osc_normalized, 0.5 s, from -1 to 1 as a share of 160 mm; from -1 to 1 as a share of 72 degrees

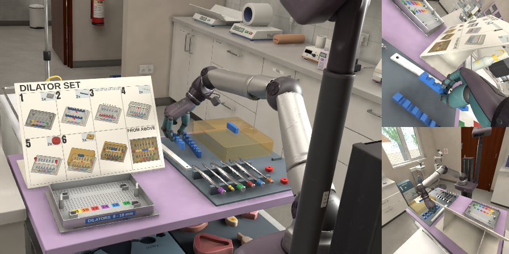R 708 40 56, 12 -1 -99, 6 100 0, 7, tips 15 36 124, 24 59 125, 7 58 126, -10 40 60, -21 40 54. Base. Camera -605 758 679, 80 -47 -36, -48 -87 8

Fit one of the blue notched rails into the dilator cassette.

[-0.647, 0.175, 0.058, -0.002, -0.002, -0.278, 1.00, 0.000, 0.000, 0.000, 0.000, 0.000, 0.000, 0.000, 0.000, 0.000, 0.001, 0.007, -0.018, -0.006, 0.009, -0.019, 0.000, 0.000, 0.000]
